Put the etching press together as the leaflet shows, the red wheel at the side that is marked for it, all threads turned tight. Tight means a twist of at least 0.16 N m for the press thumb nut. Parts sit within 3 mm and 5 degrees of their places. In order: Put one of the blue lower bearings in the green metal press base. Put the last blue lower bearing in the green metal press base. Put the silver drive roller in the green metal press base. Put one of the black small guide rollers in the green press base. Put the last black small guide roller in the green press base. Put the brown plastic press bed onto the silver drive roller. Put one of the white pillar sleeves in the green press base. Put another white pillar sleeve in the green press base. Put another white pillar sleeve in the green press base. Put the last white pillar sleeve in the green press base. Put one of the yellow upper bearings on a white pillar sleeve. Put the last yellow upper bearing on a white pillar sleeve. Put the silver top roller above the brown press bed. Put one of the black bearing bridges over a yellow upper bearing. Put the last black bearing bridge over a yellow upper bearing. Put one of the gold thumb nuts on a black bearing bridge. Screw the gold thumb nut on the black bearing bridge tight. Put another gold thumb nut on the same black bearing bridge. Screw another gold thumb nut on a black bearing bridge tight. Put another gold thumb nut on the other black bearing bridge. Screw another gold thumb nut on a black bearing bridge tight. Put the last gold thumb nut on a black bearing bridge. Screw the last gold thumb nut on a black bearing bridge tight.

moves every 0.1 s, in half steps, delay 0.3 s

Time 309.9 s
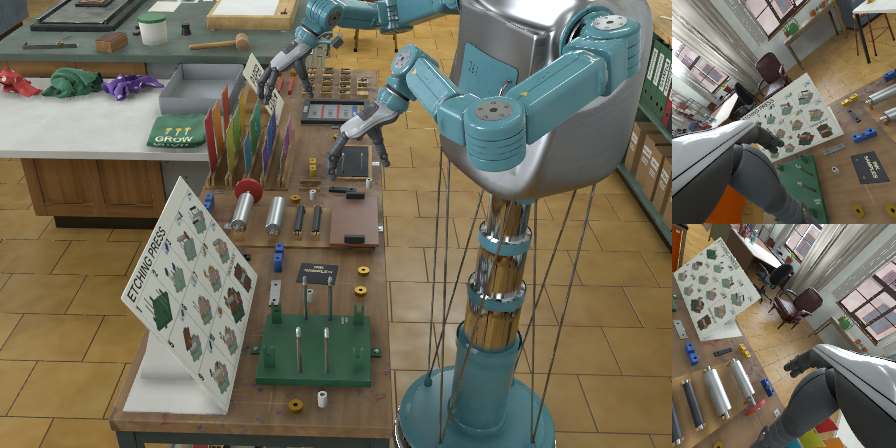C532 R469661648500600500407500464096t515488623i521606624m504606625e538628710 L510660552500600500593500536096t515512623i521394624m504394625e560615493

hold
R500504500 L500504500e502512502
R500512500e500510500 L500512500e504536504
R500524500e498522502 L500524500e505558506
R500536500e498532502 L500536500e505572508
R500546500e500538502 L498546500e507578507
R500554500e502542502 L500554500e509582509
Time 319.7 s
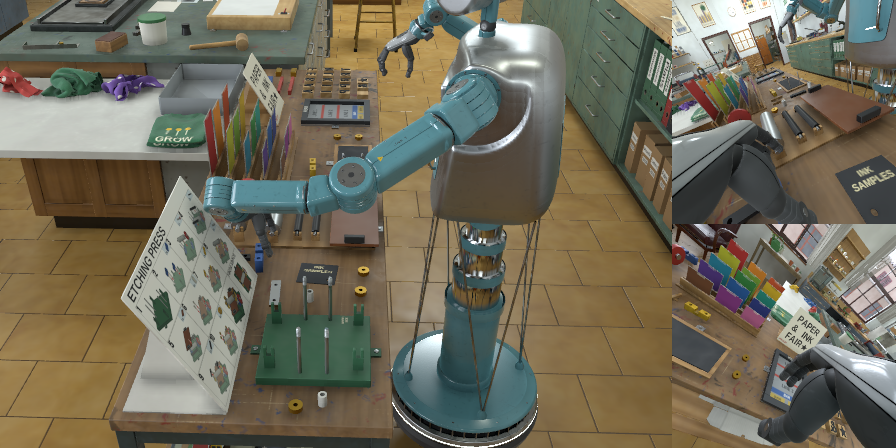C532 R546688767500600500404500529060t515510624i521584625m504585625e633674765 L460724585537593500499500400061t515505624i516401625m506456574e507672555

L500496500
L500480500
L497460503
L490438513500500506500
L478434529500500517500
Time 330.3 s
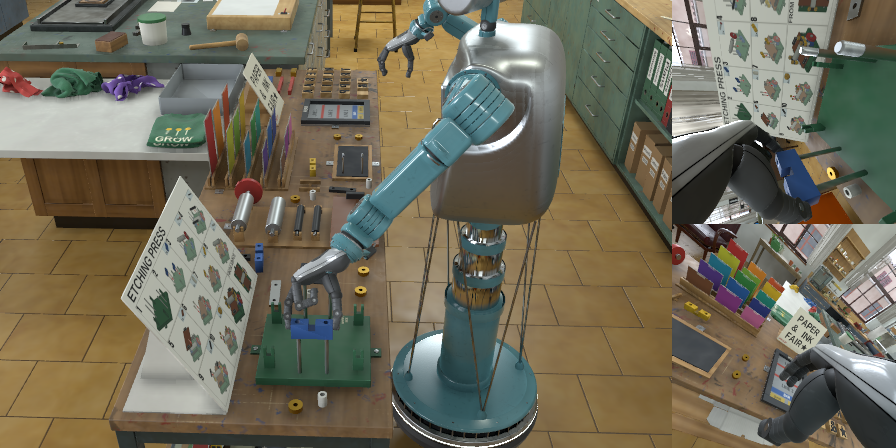C532 R547688767500600500404500529060t515510624i521584625m504585625e633674765 L487707490498571430600500497047t514495625i514411625m506455563e558616518

L501492499500502500500
L503494500
L503500500
L500506500
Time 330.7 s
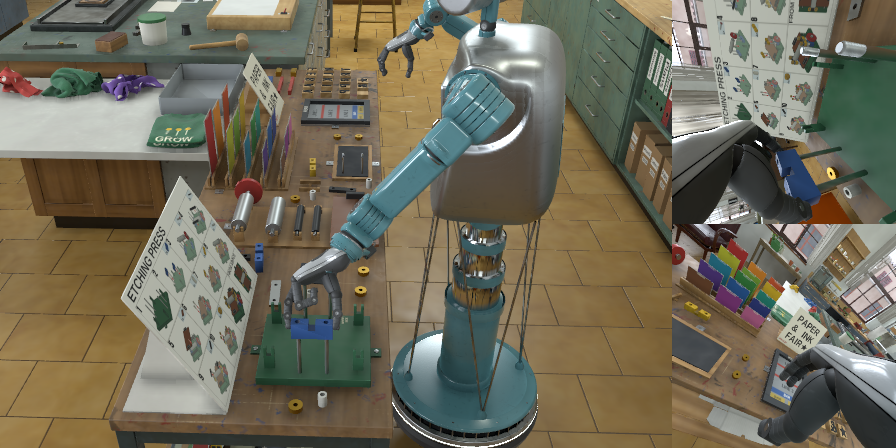C532 R546688767500600500404500529060t515510624i521584625m504585625e633674765 L487707490498571430600500497047t515496625i515411625m506455563e558615518

L500508500
L500508500
hold
hold
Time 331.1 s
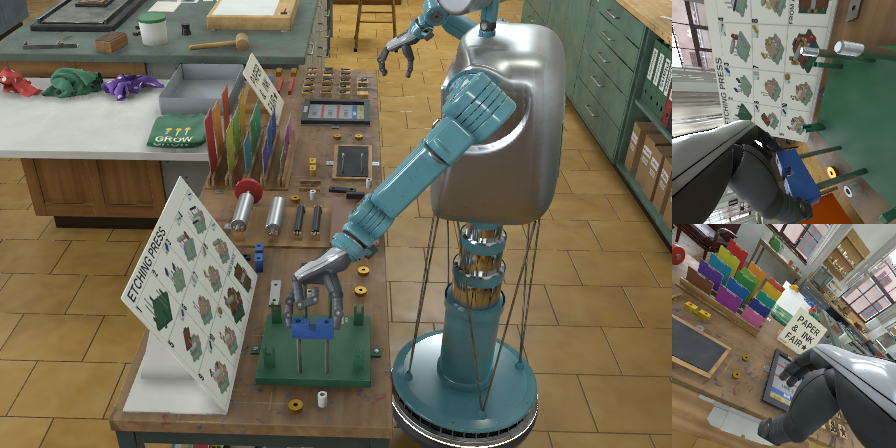C532 R546688767500600500404500529060t515510624i521584625m504585625e633674765 L488707490497571430600500496047t515496625i515411625m506455563e558615518

hold
L499516501
L499532501
L500548500
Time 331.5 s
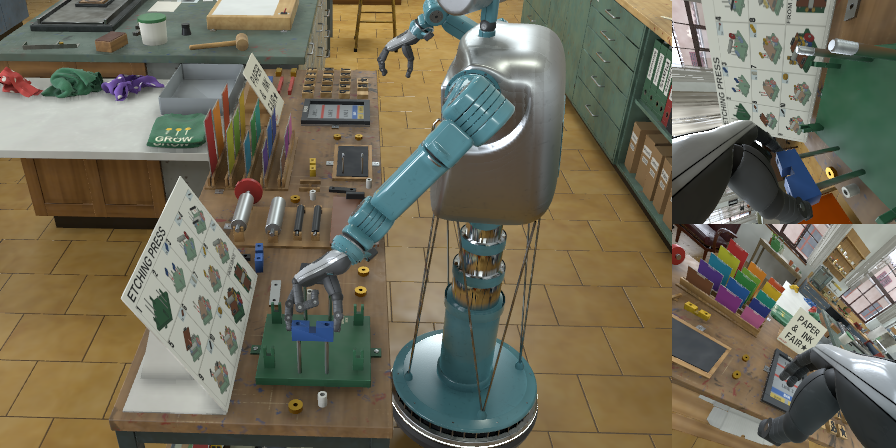C532 R546688767500600500404500529060t515510624i521584625m504585625e633674765 L488708489497571430600500496047t515496625i515411625m506455563e558616518

L501558499
L501564501
L499562501t500469496
L500552500
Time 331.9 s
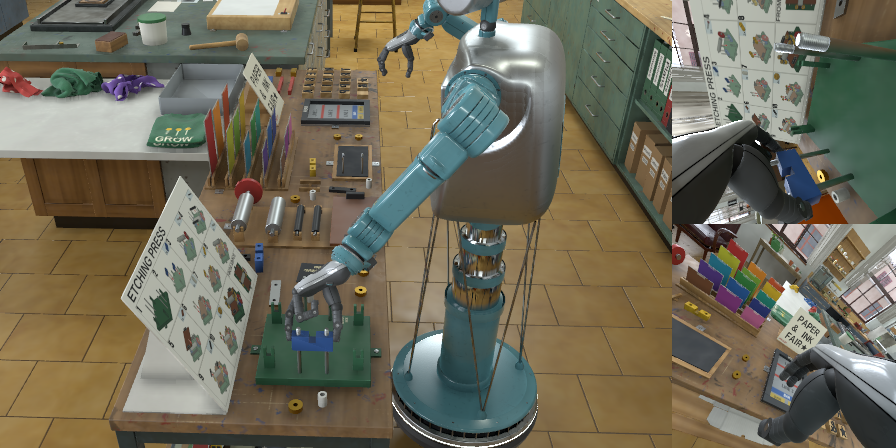C532 R546688767500600500404500529060t515510624i521584625m504585625e633674765 L487716490497571430600500496047t515496625i515411625m506455563e556620517

L500540500t500477498i502523498
L500522500t501492500i501508500
Lt501500500i499500500
L501502499t501501500i500499500
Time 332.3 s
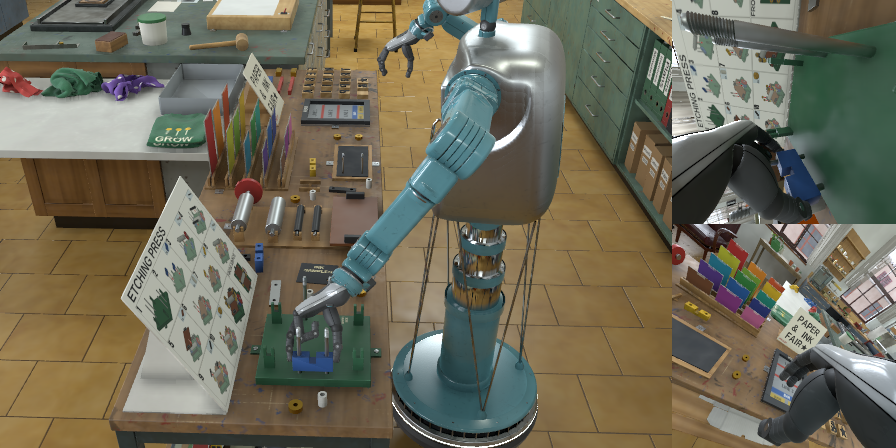C532 R546688767500600500404500529060t515510624i521584625m504585625e633674765 L487728490497571430600500496047t514495624i515411625m506455563e552630515

Lt500501500i500499500
Lt500502500i500499500
Lt500505500i500495500m500500501
Lt500507500i500493500m500501505
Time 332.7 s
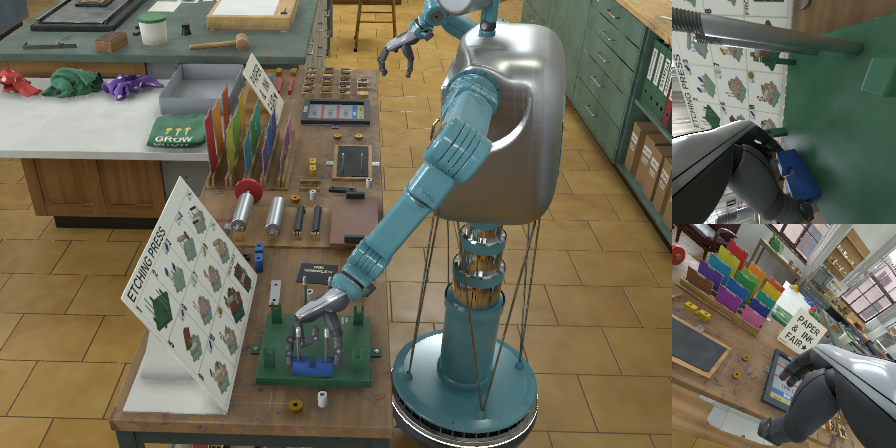C532 R546688767500600500404500529060t515510624i521584625m504585625e633674765 L487730489497571430600500496051t515498624i515409625m506455563e550633515

Lt500505500i500495500m500500506
Lt500502500i500499500m500500506
Lm500500506
Lm500501505
hold
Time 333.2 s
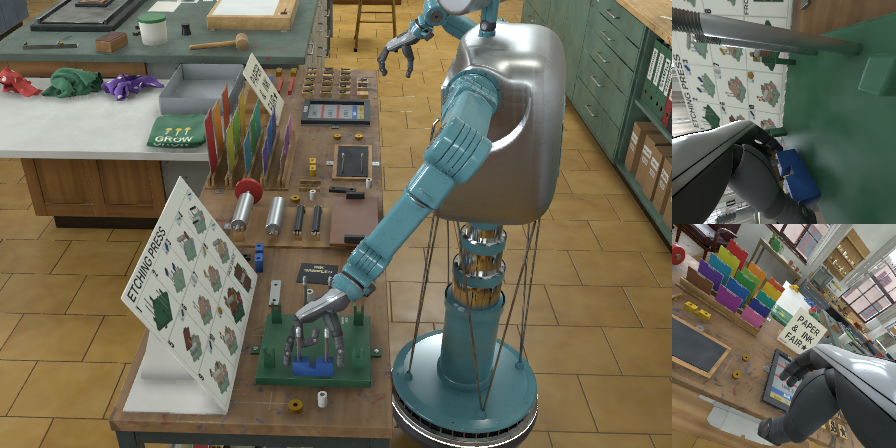C532 R546688767500600500404500529060t515510624i521584625m504585625e633674765 L487730489497571430600500496061t515504624i515402625m506456567e550633515

hold
L500480500m500500501
L500456503
L498428510500504500500
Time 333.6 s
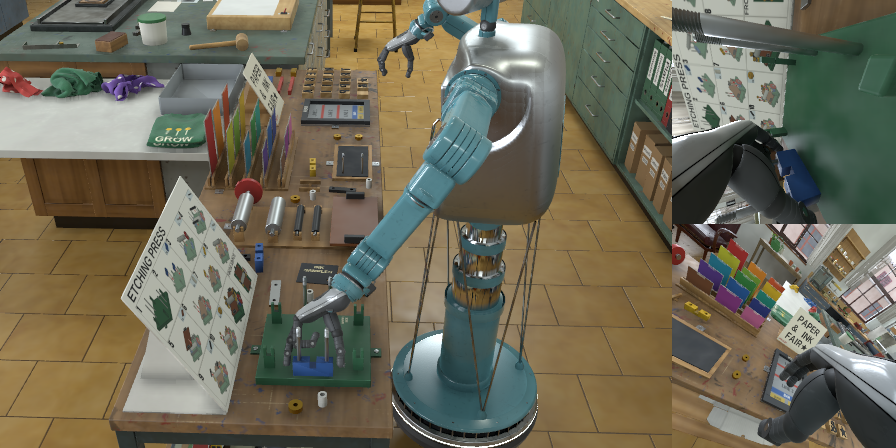C532 R546688767500600500404500529060t515510624i521584625m504585625e633674765 L487730490497571430600500496060t515505624i515402625m506457573e550633515

L498410524500510500500
L494418559500524500500
L487440593501538499500
L484462613501546499500
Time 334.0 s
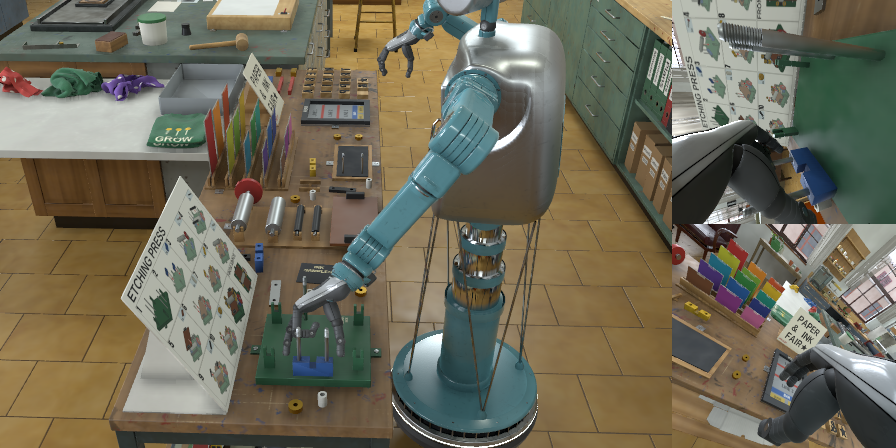C532 R546688767500600500404500529060t515510624i521584625m504585625e633674765 L487721490497571430600500495060t515505624i515402625m506457574e554626516

L484476621500550500500
L484484624500552500500
L481486624501552501500
L483484623501550501500
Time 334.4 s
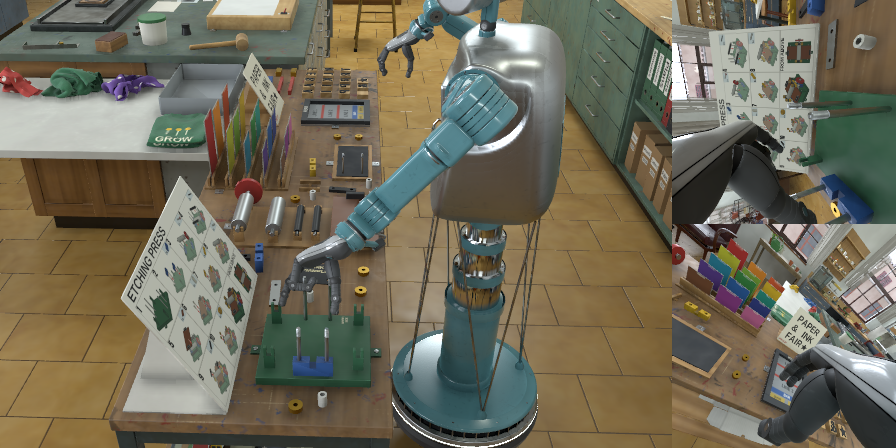C532 R546688767500600500404500529060t515510624i521584625m504585625e633674765 L485708508480572433596500471060t515505624i515402625m506457574e560615518

L483484623500550500500
L483490623501552499500
L483500617501550499500
L486532592500538500500
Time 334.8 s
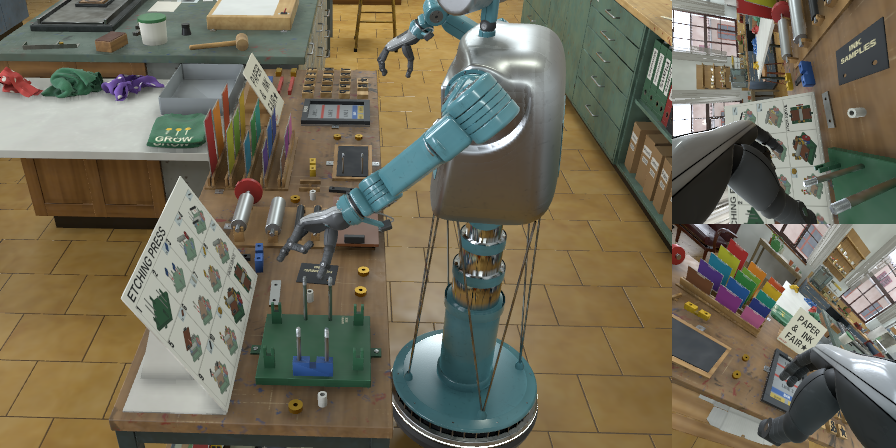C532 R546688767500600500404500529060t515510624i521584625m504585625e633674765 L480704535456571445578500438060t515505624i515402625m506457574e560615518

L489564561501526501500
L494568531501514501500
L497552511
L500528503
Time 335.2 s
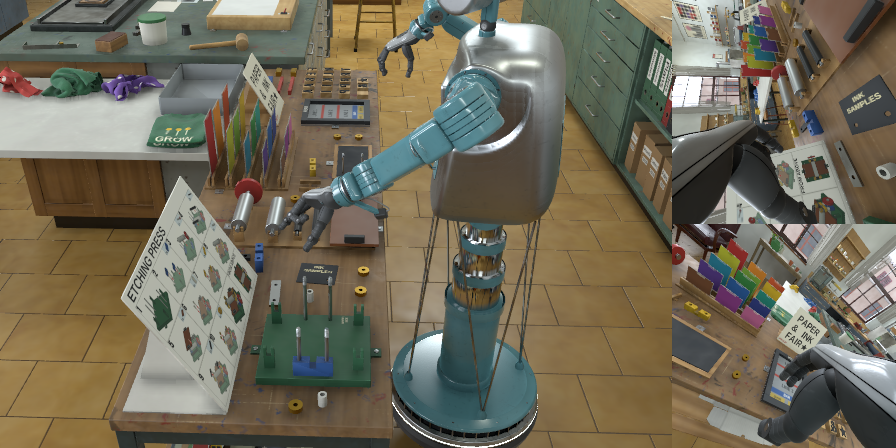C532 R546688767500600500404500529060t515510624i521584625m504585625e633674765 L476705559441572462553499415060t515505624i515402625m506457574e553620517

L501510499
hold
hold
L500500500
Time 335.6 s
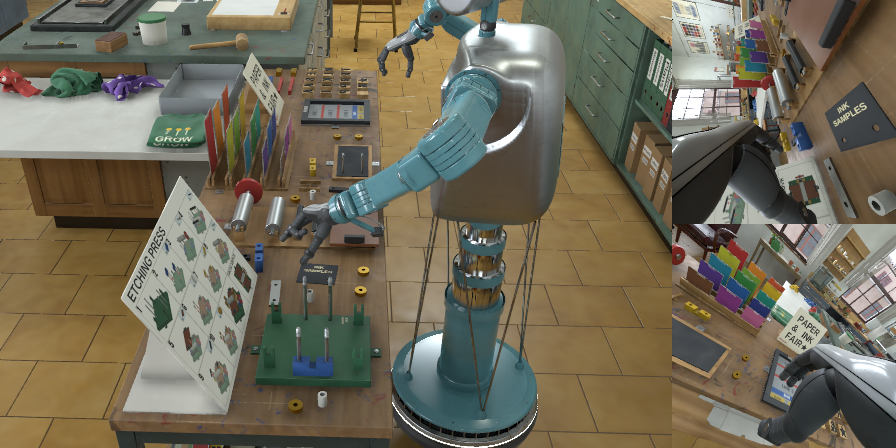C532 R546688767500600500404500529060t515510624i521584625m504585625e633674765 L475716564438571467548500412060t515505624i515402625m506457574e548632516

hold
B500499505
B501495518
B502489535
B504483550
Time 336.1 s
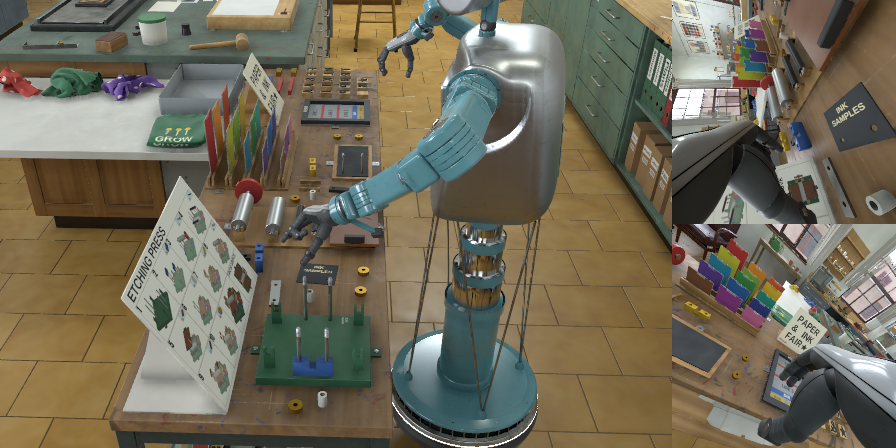C532 R546688767500600500404500529060t515510624i521584625m504585625e633674765 L475716564438571466548500412060t515505624i515402625m506457574e548632516

B504481558
B504481559
B504483552
B503487539
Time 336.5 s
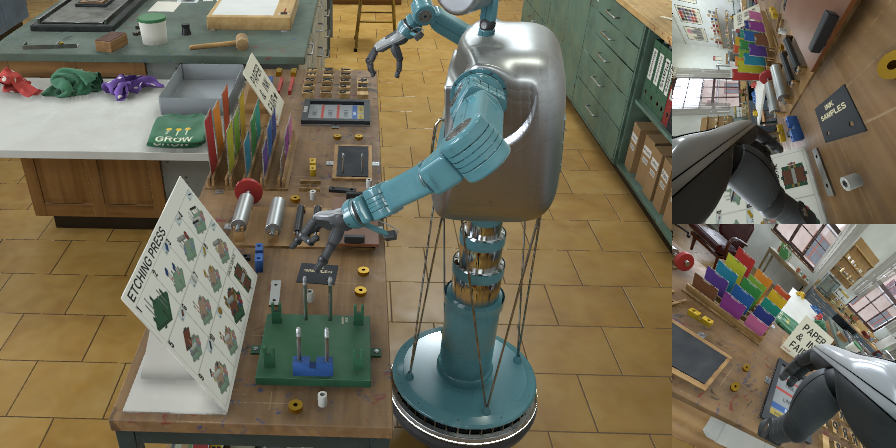C532 R532688765500600500402500518060t515510624i521584625m504585625e615674776 L486716555443571459558500419060t515505624i515402625m506457574e567632516

B501493521
hold
hold
hold
